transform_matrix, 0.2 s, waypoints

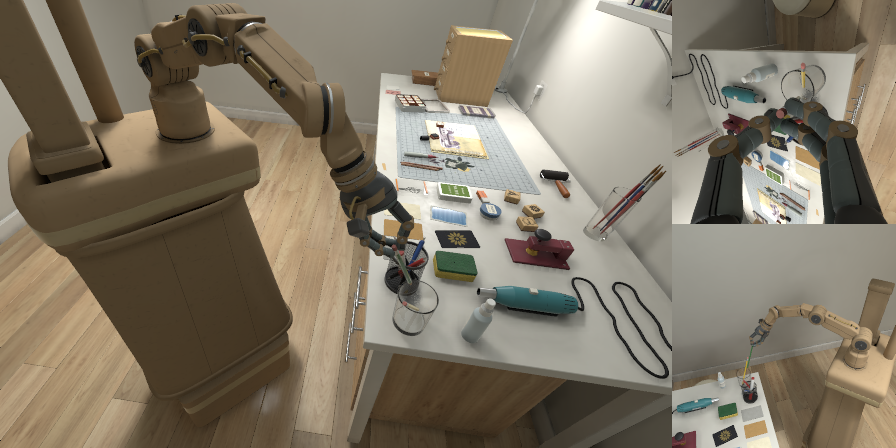R 192 -518 262, 34 -42 -84, -60 60 -54, 0, tips 0 -9 122, 10 7 123, -10 3 122. Camera -112 -727 609, 49 56 -66, 79 -61 7
matrix: -0.728 -0.596 0.340 0.192 -0.684 0.596 -0.420 -0.518 0.048 -0.538 -0.841 0.262; gripper: 0.000; thumb: 0.000 -0.009 0.122; index: 0.010 0.007 0.123; middle: -0.010 0.003 0.122

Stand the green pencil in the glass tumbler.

matrix: -0.728 -0.595 0.342 0.194 -0.684 0.593 -0.425 -0.518 0.050 -0.543 -0.838 0.254; thumb: 0.000 -0.005 0.120; index: 0.010 0.003 0.121
